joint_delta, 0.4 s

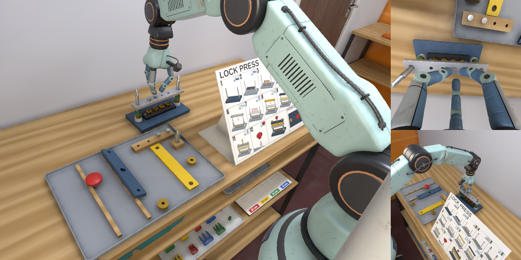R joints 0 51 58 4 66 -71, 652 15 129, 1 7 -100, 36 93 7, 18, tips 0 -17 147, 15 9 147, -14 9 147. Torso joints 309. Base. Camera -29 428 612, 57 -52 -64, -61 -79 9

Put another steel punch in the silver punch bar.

R461415696477391569506t500497500i503501500m497501500 B500500500
